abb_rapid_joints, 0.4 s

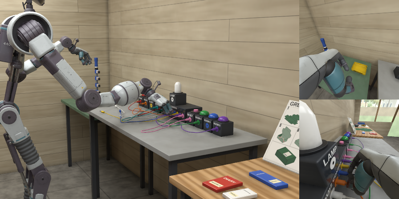R joints 46 12 -24 73 -25 -91 120, 841 -309 35, 49 -10 -87, -12 -99 5, 0, tips 21 46 133, 28 64 135, 9 54 88. L joints 11 51 26 117 48 -80 55, 594 554 302, 30 -36 -88, -76 -64 0, 10, tips 24 -37 133, 26 -80 135, 9 -54 93. Torso joints 540. Base. Camera -362 -2345 553, 45 87 -17, 89 -46 -1
T_ROB_R: MoveAbsJ [45.6,12.3,-23.7,73.5,-25.2,-91.4,120.0], vmax, fine, tool0;
T_ROB_R: g_MoveTo 0.0;
T_ROB_R: Set_thumb [20.7,46.3,133.0];
T_ROB_R: Set_index [28.1,64.4,135.3];
T_ROB_R: Set_middle [9.0,54.4,88.5];
T_ROB_L: MoveAbsJ [10.9,50.6,25.7,117.1,47.7,-79.6,54.6], vmax, fine, tool0;
T_ROB_L: g_MoveTo 9.8;
T_ROB_L: Set_thumb [24.2,-36.8,133.4];
T_ROB_L: Set_index [26.0,-79.8,135.1];
T_ROB_L: Set_middle [8.7,-54.2,92.8];
Set_torso [539.8];
Set_base [0.0,0.0,0.0];

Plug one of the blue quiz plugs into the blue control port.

T_ROB_R: MoveAbsJ [45.7,12.1,-23.7,73.1,-25.3,-91.6,120.0], vmax, fine, tool0;
T_ROB_R: Set_thumb [24.1,41.3,133.0];
T_ROB_R: Set_index [27.1,73.1,135.2];
T_ROB_R: Set_middle [9.0,54.4,90.8];
T_ROB_L: MoveAbsJ [10.9,50.6,25.6,117.0,47.7,-79.6,54.6], vmax, fine, tool0;
T_ROB_L: g_MoveTo 9.7;
T_ROB_L: Set_thumb [24.1,-36.1,133.4];
T_ROB_L: Set_index [25.9,-80.4,135.4];
T_ROB_L: Set_middle [8.0,-54.7,92.5];
